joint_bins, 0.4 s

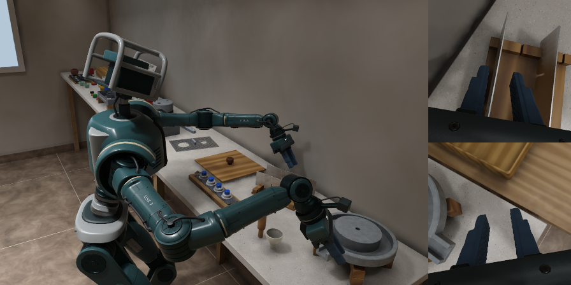R joints 77 67 -59 83 -119 77 35, 586 -511 194, 56 -23 -79, -39 -92 -1, 27. L joints 81 25 -70 54 -94 63 -21, 698 133 121, 42 -43 -80, -72 -70 0, 27. Torso joints 375. Base. Camera 168 -1152 777, 13 91 -39, 99 -13 4

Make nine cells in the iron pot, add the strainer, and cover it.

128 128 128 128 128 128 128 62 123 127 127 127 127 123 126 62 128 128 128 128
